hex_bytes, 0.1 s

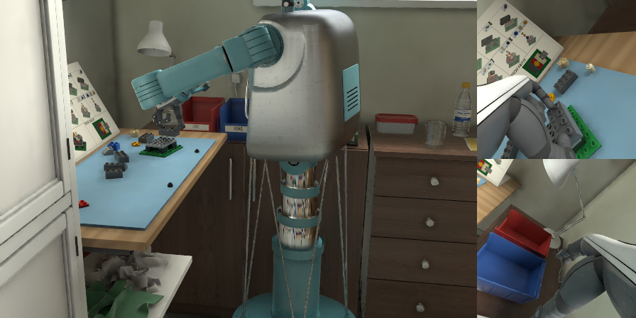R 134 273 2336, 0 100 0, -90 0 43, 96, tips 15 -12 123, 21 106 124, 4 106 125. L -232 487 1909, 0 100 0, 90 0 -44, 30, tips 16 -16 107, 16 -78 108, 6 -43 65. Base. Camera 557, 0 29 96, 100 0 0

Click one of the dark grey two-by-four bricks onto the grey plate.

8008008008008008000008008008008008008008008008007D47F081480C8017EBD8F800800800800800800800800800800800800
